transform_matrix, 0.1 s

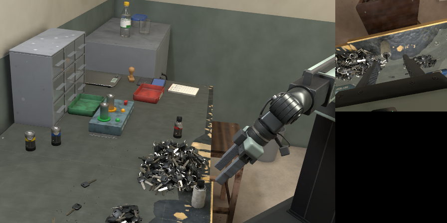R 767 64 917, 40 -36 -84, 68 73 1, 64. Camera 1513 680 1520, -59 -69 -41, -78 61 9
matrix: -0.613 0.679 0.404 0.767 0.575 0.734 -0.361 0.064 -0.542 0.012 -0.840 0.917; gripper: 0.064

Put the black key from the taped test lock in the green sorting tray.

matrix: -0.605 0.679 0.416 0.766 0.569 0.734 -0.371 0.065 -0.557 0.012 -0.830 0.891
